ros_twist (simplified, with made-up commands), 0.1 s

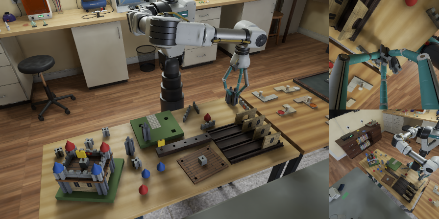R 452 71 100, 0 0 -100, -100 2 0, 24, tips 0 -15 198, 18 8 199, -18 9 199. Base. Camera 1082 -665 720, -69 38 -61, 51 86 -4

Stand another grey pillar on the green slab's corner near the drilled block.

twist: {linear: {x: -0.001, y: -0.167, z: 0.081}, angular: {x: -0.03, y: 0.01, z: -0.09}}
gripper: {position: 0.010}
thumb: {thumb_x: 0.000, thumb_y: 0.000, thumb_z: 0.000}
index: {index_x: 0.000, index_y: 0.000, index_z: 0.000}
middle: {middle_x: 0.000, middle_y: 0.000, middle_z: 0.000}
cmd_vel: {linear: {x: 0.000, y: 0.000}, angular: {z: 0.00}}
